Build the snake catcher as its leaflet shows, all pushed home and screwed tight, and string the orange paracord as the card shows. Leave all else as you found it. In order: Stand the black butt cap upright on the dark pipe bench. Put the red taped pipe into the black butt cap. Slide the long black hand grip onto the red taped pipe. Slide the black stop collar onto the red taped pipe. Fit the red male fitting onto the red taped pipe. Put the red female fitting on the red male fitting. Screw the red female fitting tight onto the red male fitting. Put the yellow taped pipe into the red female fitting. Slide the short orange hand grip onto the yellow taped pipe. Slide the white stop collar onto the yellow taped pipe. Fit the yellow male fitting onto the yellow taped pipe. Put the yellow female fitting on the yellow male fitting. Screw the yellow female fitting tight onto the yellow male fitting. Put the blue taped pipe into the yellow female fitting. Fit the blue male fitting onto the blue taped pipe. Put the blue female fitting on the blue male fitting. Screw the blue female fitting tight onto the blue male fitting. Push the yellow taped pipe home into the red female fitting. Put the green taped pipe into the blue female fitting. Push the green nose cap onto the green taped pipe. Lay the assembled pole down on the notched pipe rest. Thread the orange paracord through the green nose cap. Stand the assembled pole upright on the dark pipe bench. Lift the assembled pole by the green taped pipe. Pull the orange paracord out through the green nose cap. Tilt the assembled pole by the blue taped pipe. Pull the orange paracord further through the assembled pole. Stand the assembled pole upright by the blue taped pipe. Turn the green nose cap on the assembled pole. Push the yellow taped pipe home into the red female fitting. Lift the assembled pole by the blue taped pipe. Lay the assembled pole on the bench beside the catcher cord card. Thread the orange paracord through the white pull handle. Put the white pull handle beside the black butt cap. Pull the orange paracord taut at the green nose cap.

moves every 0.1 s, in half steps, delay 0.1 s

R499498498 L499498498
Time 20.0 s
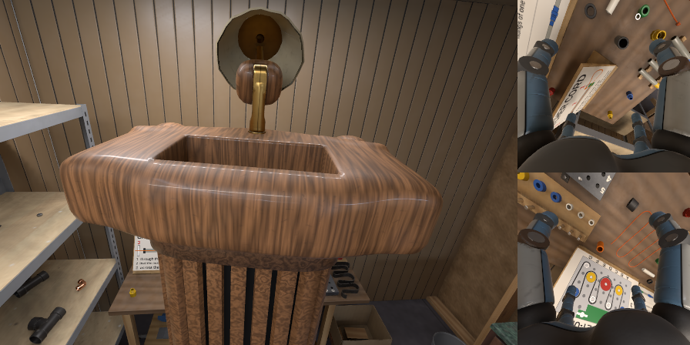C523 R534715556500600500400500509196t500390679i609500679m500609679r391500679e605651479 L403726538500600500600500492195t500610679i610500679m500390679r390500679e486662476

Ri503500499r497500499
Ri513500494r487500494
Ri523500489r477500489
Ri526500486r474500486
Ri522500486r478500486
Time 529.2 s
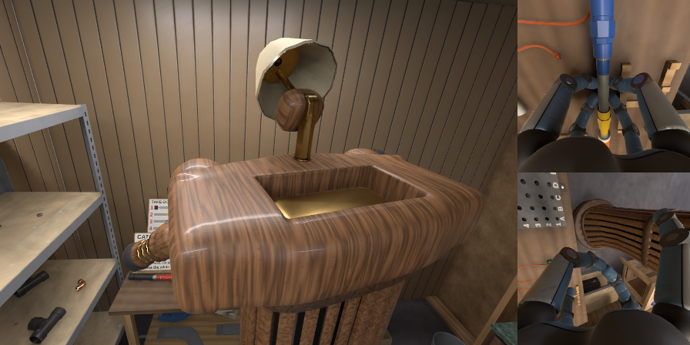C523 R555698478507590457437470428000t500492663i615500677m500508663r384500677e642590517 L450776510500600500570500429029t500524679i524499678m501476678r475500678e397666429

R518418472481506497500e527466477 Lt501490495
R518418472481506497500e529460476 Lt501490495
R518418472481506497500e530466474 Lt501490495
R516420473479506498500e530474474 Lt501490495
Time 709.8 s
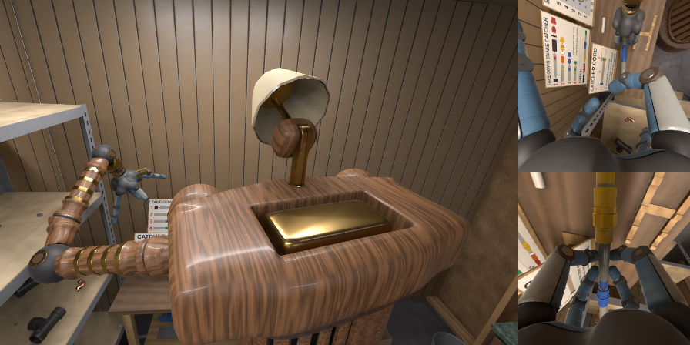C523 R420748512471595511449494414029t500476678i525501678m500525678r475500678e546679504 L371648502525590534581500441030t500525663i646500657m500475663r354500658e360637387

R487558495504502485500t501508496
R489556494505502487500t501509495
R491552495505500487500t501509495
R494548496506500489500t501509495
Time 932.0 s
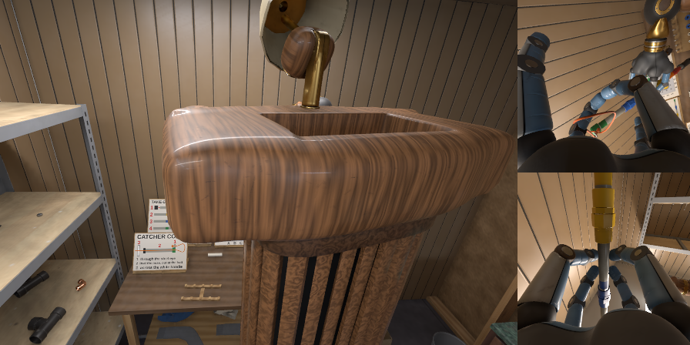C523 R536625549406500534476429434031t500475678i525500678m500525678r476499678e588675434 L571568525521556580542569441000t500507663i621500674m500492662r379500674e459555493

Rt501509495
Rt501509495
Rt501509496
Rt501509496
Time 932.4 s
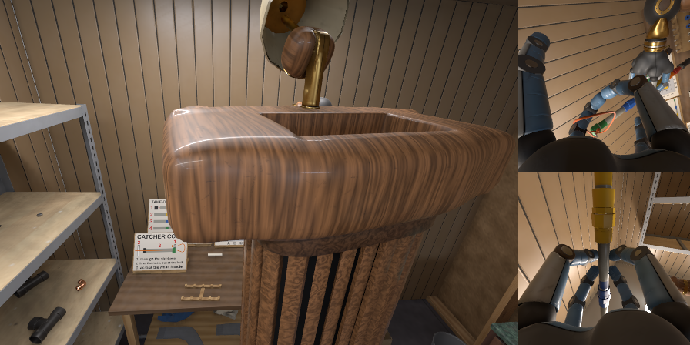C523 R536625549406500534476429434031t500475678i525500678m500525678r476499678e588675434 L571568525521556580542569441000t500507663i621500674m500492662r379500674e459555493

Rt501509496
Rt501509496
Rt501509495
Rt501509495
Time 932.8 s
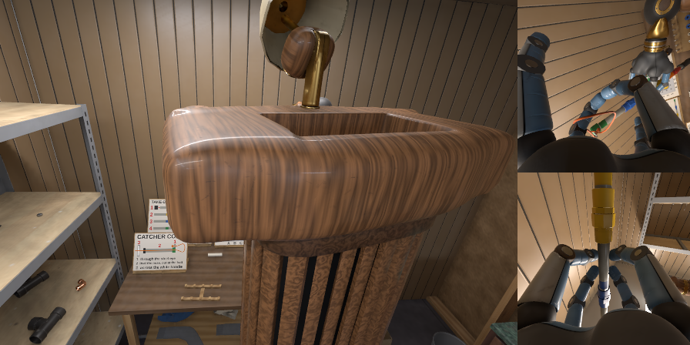C523 R536625549406500534476429434031t500475678i525500678m500525678r476499678e588675434 L571568525521556580542569441000t500507663i621500674m500492662r379500674e459555493

Rt501509495
Rt501509496
Rt501509496
Rt501509496
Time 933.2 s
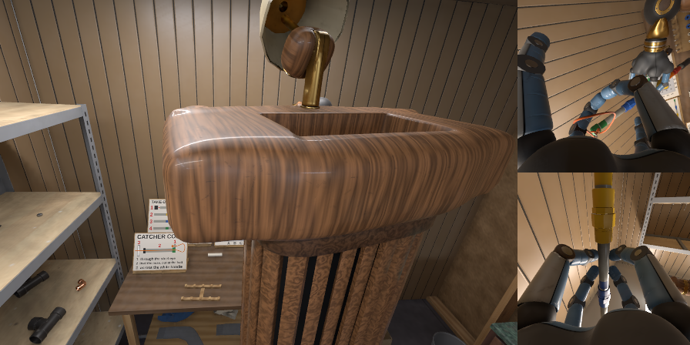C523 R536625549406500534476429434031t500475678i525500678m500525678r476499678e588675434 L571568525521556580542569441000t500507663i621500674m500492662r379500674e459555493

Rt501509496
Rt501509496
Rt501509496
Rt501509495
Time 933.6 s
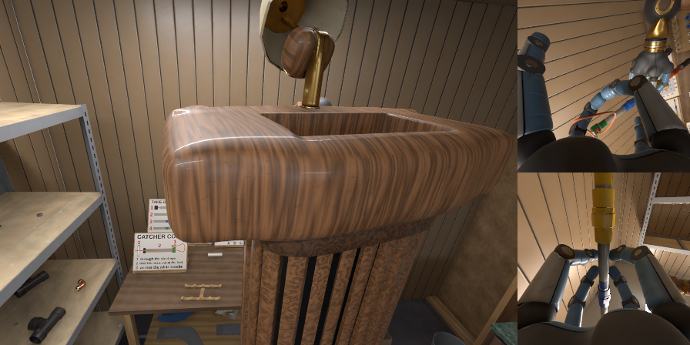C523 R536625549406500534476429434031t500475678i525500678m500525678r476499678e588675434 L571568525521556580542569441000t500507663i621500674m500492662r379500674e459555493

Rt501509495
Rt501509495
Rt501509496m493490495
Rt501509496
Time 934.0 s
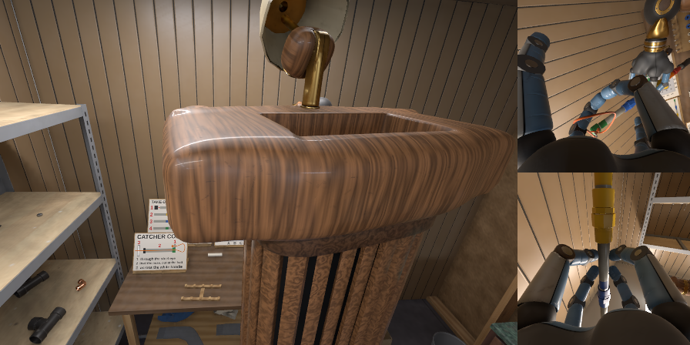C523 R536625549406500534476429434031t500475678i525500678m500525678r476499678e588675434 L571568525521556580542569441000t500507663i621500674m500492662r379500674e459555493

Rt501509496
Rt501509496
Rt501509496
Rt501509496
